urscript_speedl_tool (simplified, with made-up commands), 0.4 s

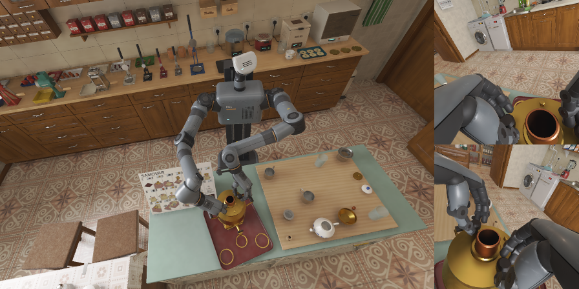R -62 959 350, 20 94 28, 83 -1 -56, 24, tips 17 27 124, 25 68 125, 6 66 124, -14 43 56. L 38 958 392, -20 94 -29, -83 0 56, 25, tips 17 -27 124, 25 -68 125, 6 -68 125, -13 -41 60. Base. Camera 1238, -6 80 60, 100 8 0

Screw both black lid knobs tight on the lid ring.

right: speedl(in_tool([0.002, 0.000, -0.002, 0.13, 0.00, -0.39]), a=5)
right: rq_move(187)
right: set_thumb([0.000, -0.003, 0.000])
right: set_index([0.000, 0.000, 0.000])
right: set_middle([0.000, 0.005, 0.000])
right: set_ring([0.000, -0.006, 0.018])
left: speedl(in_tool([-0.001, 0.001, 0.000, 0.13, -0.01, -0.37]), a=5)
left: rq_move(187)
left: set_thumb([0.000, 0.003, 0.000])
left: set_index([0.000, 0.000, 0.000])
left: set_middle([0.000, 0.000, 0.000])
left: set_ring([0.001, 0.002, 0.011])
set_base([0.000, 0.000, 0.000])
